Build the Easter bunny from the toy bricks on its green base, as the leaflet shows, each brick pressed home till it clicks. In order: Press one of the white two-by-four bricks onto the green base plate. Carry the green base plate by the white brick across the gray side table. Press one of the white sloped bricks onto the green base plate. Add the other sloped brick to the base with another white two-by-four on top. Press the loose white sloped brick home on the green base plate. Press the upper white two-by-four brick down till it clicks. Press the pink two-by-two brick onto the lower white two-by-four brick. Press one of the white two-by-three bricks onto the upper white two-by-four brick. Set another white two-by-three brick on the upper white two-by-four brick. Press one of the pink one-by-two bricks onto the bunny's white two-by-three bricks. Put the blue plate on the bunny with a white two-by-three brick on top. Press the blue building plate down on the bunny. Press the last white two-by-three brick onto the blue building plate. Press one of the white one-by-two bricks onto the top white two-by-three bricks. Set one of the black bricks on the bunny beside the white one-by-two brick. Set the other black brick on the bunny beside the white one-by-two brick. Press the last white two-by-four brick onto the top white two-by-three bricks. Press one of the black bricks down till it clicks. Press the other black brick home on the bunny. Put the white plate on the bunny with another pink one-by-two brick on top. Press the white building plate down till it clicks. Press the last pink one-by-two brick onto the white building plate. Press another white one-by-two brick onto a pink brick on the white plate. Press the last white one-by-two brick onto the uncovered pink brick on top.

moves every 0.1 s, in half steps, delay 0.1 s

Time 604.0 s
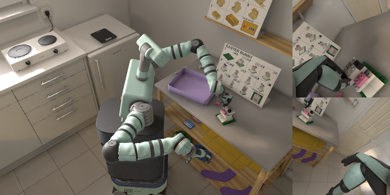C543 R550764423500600500600500508081t513490603i518589604m503590605e454718409 L613790540498600500406498465005t513473604i513450605m506462552e566713596

L499500502
L498502503t500489497
L498502503
hold
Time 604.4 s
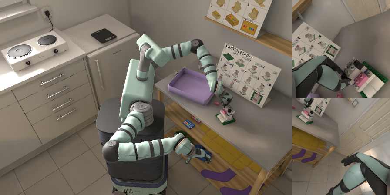C543 R550764423500600500600500508081t513490603i518589604m503590605e454718409 L613790540497600500406498466005t513473604i513450605m506462552e567714596

hold
L499500502
L499502502
hold
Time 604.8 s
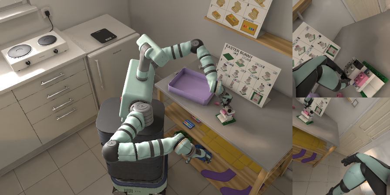C543 R550764423500600500600500508081t513490603i518589604m503590605e454718409 L613790540497600500406498466005t513474604i513450605m506462552e567714596

hold
hold
L499500502500498500500t501494499i501506499
Lt501500500i500501500
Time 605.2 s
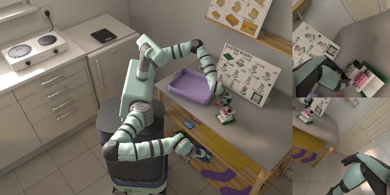C543 R550764423500600500600500508081t513490603i518589604m503590605e454718409 L613790540497600500406498466005t513474604i513450605m506462552e567714596

Lt500501500i500499500
L498498503t500501500i500498500
L496492502t500502500i500498500
L497482500t500503500i500497500
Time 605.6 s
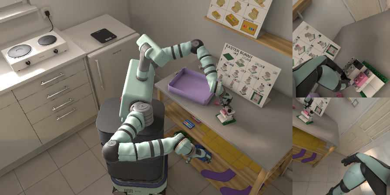C543 R550764423500600500600500508081t513490603i518589604m503590605e454718409 L613790540497600500406498465008t513476605i513448606m506462552e567714596

L499472502t500504500i500495500m500501504
L498466503t500502500
L498470503m500501506
L498480503m500500505
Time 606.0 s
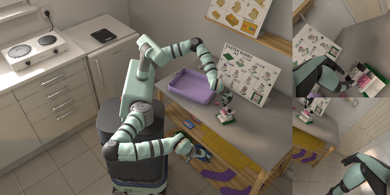C543 R550764423500600500600500508081t513490603i518589604m503590605e454718409 L613785540498600500406498465013t513479605i513443606m506463556e566711596

L499488502m500500503
Lm500500502
Lm500500502
hold
Li500499500
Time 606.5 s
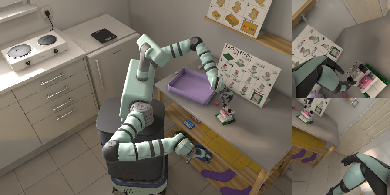C543 R550764423500600500600500508081t513490603i518589604m503590605e454718409 L613783540497600500406498465013t513479605i513443606m506464561e565710597

Lt500504501i500495501m499500505
Lt500513501i500485501m499499517
Lt500523500i502477500m498481535
Lt500526498i502476498m498454537
Lt500520497i504483497m499455524
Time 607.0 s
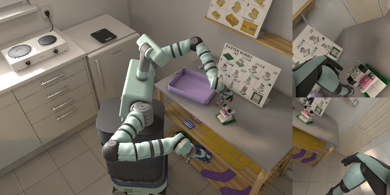C543 R550764423500600500600500508081t513490603i518589604m503590605e454718409 L613783540497600500406498465044t513495606i514423607m504455590e565710596

Lt500511498m500466507
Lm500484500
hold
Lm500497500
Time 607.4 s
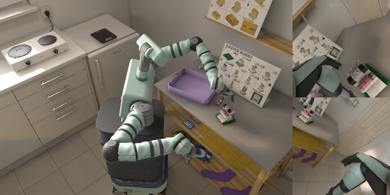C543 R550764423500600500600500508081t513490603i518589604m503590605e454718409 L613783540497600500406498465081t512511603i517414605m503412605e565710596

hold
L498496503t500499500i501498499m500501500
L498486503m500501500
L497474508
L492470529
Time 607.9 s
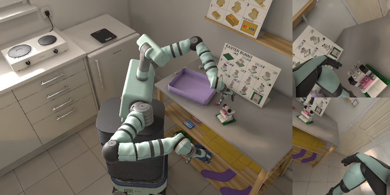C543 R550764423500600500600500508081t513490603i518589604m503590605e454718409 L613781541497600500406498465081t513510603i518415606m503411605e565709597

L487474555
L483490584i500496499
L479508608501500498500
L476518618
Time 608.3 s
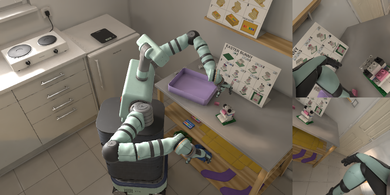C543 R550764423500600500600500508081t513490603i518589604m503590605e454718409 L611778555498600500406498465081t512510603i518414605m503411605e562706608

L475520620500500500500
L473520619e449510594
L475520620
L475518620
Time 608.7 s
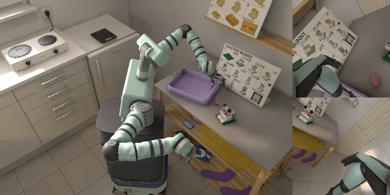C543 R550764423500600500600500508081t513490603i518589604m503590605e454718409 L606783582499600500406499466081t512510603i518412605m503411605e553708631

L475518620
L475520620500498500500
L476520618
L476520618501500498500
